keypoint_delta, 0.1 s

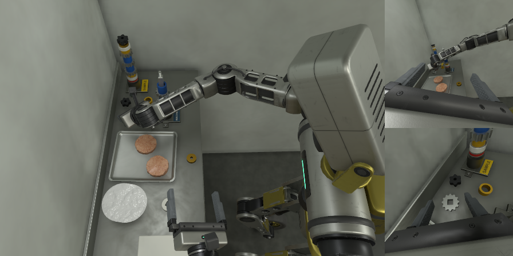R -248 875 648, -48 66 58, 77 0 64, 73. L 1 665 237, -14 7 99, 90 42 10, 110. Base. Camera 930, 0 84 55, 100 0 0

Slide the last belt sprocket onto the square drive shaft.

R494526507500500500500500500 L500500500 B500500500
